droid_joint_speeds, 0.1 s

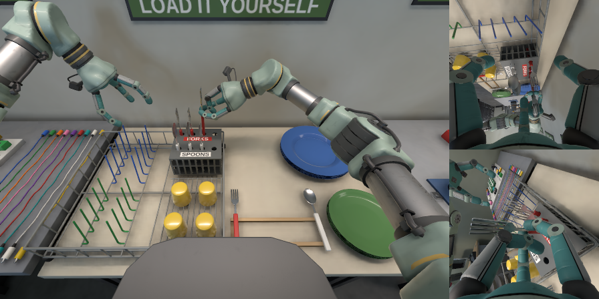R joints 77 16 -67 61 -81 71 -78, 631 74 975, 2 88 -47, 0 -47 -88, 13, tips 0 24 110, 8 3 144, -9 3 144. L joints 87 44 -61 70 -123 122 13, 594 278 1009, 8 -42 -90, 90 42 -11, 109, tips 0 63 146, 54 -31 147, -54 -31 146. Torso joints 294. Base. Head 0 46. Camera 108 1 1330, 69 0 -72, 0 -100 0

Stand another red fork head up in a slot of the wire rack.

[-0.09, -0.02, -0.01, -0.06, 0.01, -0.04, -0.10, 1.00, 0.000, 0.000, 0.000, 0.000, 0.000, 0.000, 0.000, 0.000, 0.000, 0.00, 0.00, 0.00, 0.00, 0.00, 0.00, 0.00, 0.23, 0.000, 0.000, 0.000, 0.000, 0.000, 0.000, 0.000, 0.000, 0.000, 0.000, 0.000, 0.000, 0.00, 0.00, 0.00]
